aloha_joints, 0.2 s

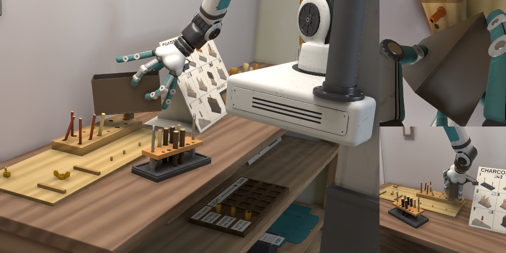R joints 24 47 98 71 43 145, 686 -106 156, 49 49 -73, -69 73 3, 73, tips 0 -47 146, 92 -29 144, 26 34 146, -27 34 146, -98 -32 141. Torso joints 745. Base. Camera -531 1188 580, 60 -75 -29, -77 -64 6
[0.427, 0.812, 1.708, 1.236, 0.752, 2.531, 0.46, 0.000, -0.047, 0.146, 0.092, -0.029, 0.144, 0.026, 0.034, 0.146, -0.027, 0.034, 0.146, -0.098, -0.032, 0.141, 0.745, 0.000, 0.000, 0.000]

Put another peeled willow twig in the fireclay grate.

[0.429, 0.807, 1.712, 1.238, 0.754, 2.528, 0.36, 0.000, -0.010, 0.130, 0.089, -0.029, 0.145, 0.021, 0.014, 0.140, -0.022, 0.003, 0.135, -0.101, -0.033, 0.140, 0.745, 0.000, 0.000, 0.000]
